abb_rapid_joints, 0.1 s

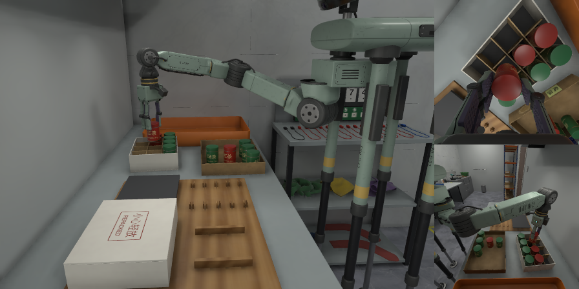R joints 46 108 -86 68 -74 100 -116, 823 -111 163, 0 0 -100, -64 -77 0, 47. Torso joints 585. Base. Camera 620 1063 440, -4 -95 -30, -100 4 -1
MoveAbsJ [46.4,108.2,-86.4,68.3,-74.2,99.9,-116.2], vmax, fine, tool0;
g_MoveTo 47.0;
Set_torso [585.1];
Set_base [0.0,0.0,0.0];

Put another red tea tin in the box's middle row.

MoveAbsJ [47.0,107.2,-86.8,69.9,-74.7,98.8,-115.6], vmax, fine, tool0;
g_MoveTo 42.3;
